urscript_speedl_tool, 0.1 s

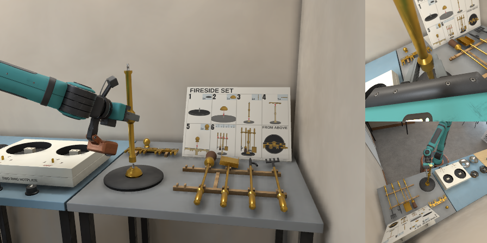R -171 212 979, 48 38 79, 85 0 -52, 31. Base. Camera 425, 0 23 97, 100 2 0

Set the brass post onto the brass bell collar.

speedl(in_tool([-0.010, 0.002, 0.008, 0.01, 0.09, 0.03]), a=5)
rq_move(255)
set_base([0.000, 0.000, 0.00])
